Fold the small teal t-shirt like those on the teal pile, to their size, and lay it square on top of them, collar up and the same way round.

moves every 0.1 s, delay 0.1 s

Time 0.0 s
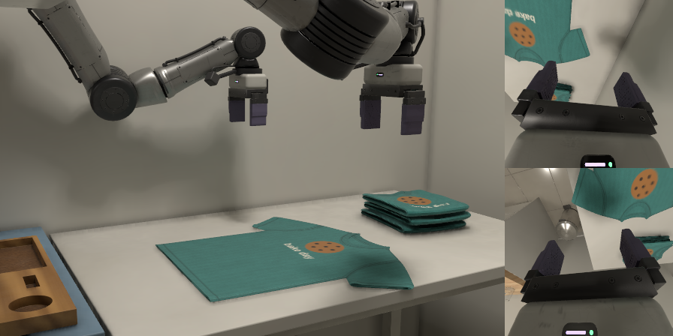C510 R559529502500600500453500589094e523489429 L497534589500600500454500589094e422516570

hold
B504500500
B514500500
B527500500
B540500499
B551500499
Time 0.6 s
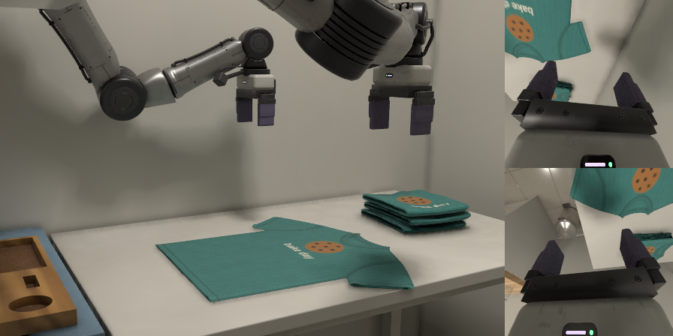C510 R568529506500600500454500589094e533489433 L506535594500600500454500589094e432516575

B557499500
B560499500
B560500499
B557500499
B550500500
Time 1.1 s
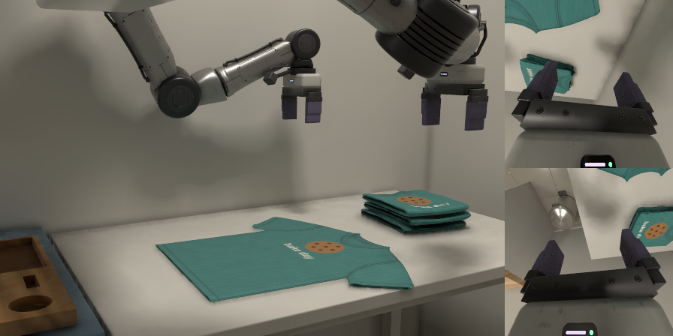C510 R598529521500600500454500589094e561489448 L535534609500600500454500589094e460516589

B540500500
B528500499
B515500499
hold
hold
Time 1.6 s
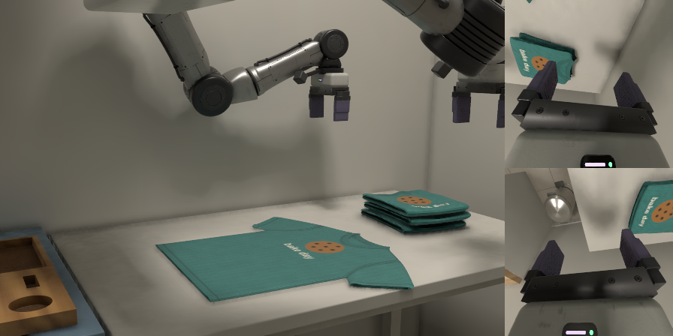C510 R610529527500600500454500589094e573489454 L548534615500600500454500589094e473516596

hold
hold
hold
hold
hold
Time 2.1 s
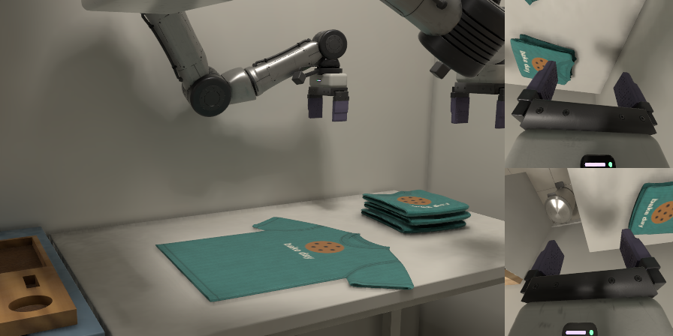C510 R609529527500600500454500589094e573489454 L547534614500600500454500589094e472516595

R500498500 L500498500
R500493500e500494500 L500493500e500494500
R500487500e500486500 L500487500e500486500
R501481500e500480500 L501481500e500480500
R500476500e501478500 L500476500e501478500
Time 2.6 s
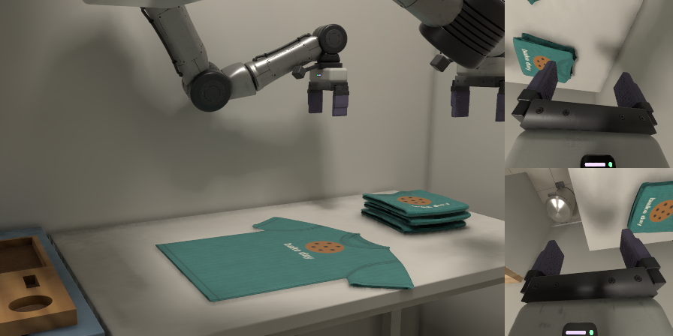C510 R609523527500600500454500589094e573483454 L547529614500600500454500589094e473510596

R500474500e501478500 L500474500e501478501
R500477500e500479500 L500477500e501479501
R500480500e500480500 L500481500e500480500
R500481500e500480500 L499481500e500480499
R500479500e500479500 L500479500e500480500
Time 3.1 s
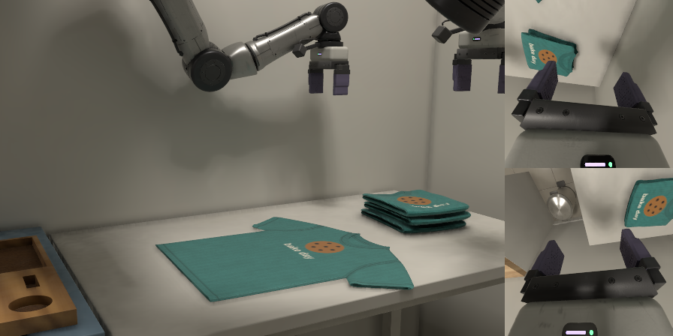C510 R609511527500600500454500589094e573472454 L547516614500600500454500589094e473499596

R500479500e500480500 L500480500e500479500
R500480500e500480500 L500480500e500479500
R500480500e500479500 L500480500e500479500
R500480500e500479500 L500479500e500479500
R500481500e500480500 L500481500e499480500
